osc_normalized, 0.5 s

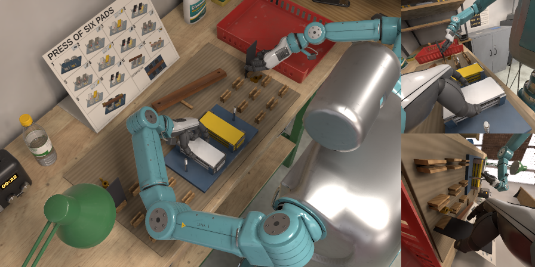R 497 -332 984, 80 2 -60, -2 100 1, 39, tips 15 10 124, 15 83 126, 6 44 74. L 433 43 968, -49 -3 -87, -2 100 -2, 33, tips 15 -13 124, 15 -79 125, 7 -45 63. Base. Camera -11 597 2107, 35 -43 -83, -79 -62 0

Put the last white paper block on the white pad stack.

[0.040, 0.002, 0.000, 0.000, 0.000, 0.000, 0.23, 0.000, 0.016, 0.000, 0.000, 0.000, 0.000, 0.000, 0.000, 0.000, 0.000, -0.002, -0.035, -0.001, 0.003, 0.013, 0.62, -0.003, 0.025, 0.007, -0.003, -0.018, 0.004, 0.000, 0.007, 0.020, 0.000, 0.000, 0.000]
